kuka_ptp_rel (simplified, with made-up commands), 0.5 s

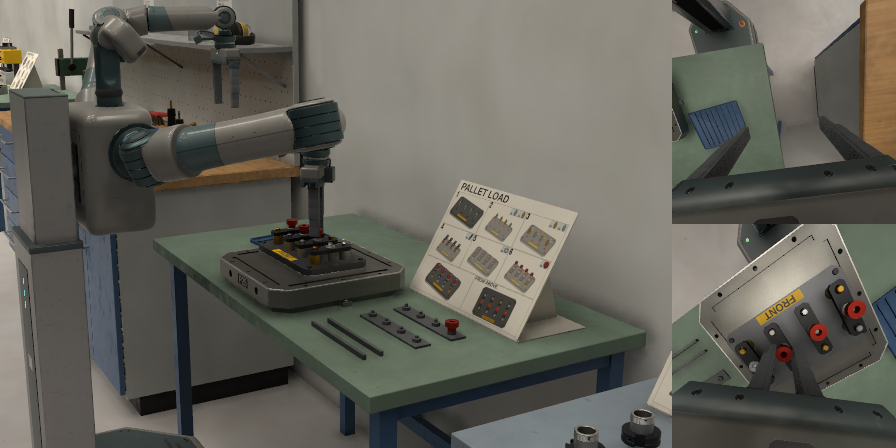R joints 114 56 -111 127 -80 81 -70, 474 -276 153, 0 0 -100, 66 76 0, 28. L joints -22 132 29 89 128 -91 18, 540 468 393, 0 0 -100, 0 100 0, 128. Torso joints 624. Base. Camera -513 -2217 703, 46 86 -24, 88 -47 0

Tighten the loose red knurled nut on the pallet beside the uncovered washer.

R: PTP_REL {A1 2.15, A2 -0.54, A3 -2.84, A4 0.23, A5 0.31, A6 -1.66, A7 55.60}
R: GRIP(0.0)
L: PTP_REL {A1 0.02, A2 -0.02, A3 -0.01, A4 0.05, A5 -0.02, A6 0.02, A7 0.03}
